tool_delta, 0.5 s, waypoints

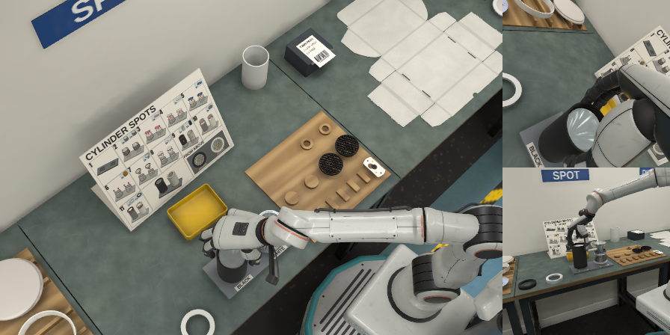R 11 1426 455, 1 100 0, -96 1 27, 88, tips 22 11 177, 33 121 178, 9 121 178, -14 57 94, -30 55 84. Base. Camera 1566, 4 89 45, 100 -4 0

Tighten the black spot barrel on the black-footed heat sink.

R499500500499501444501t500500500i500500500m500499500r500500500l500500500 B500500500
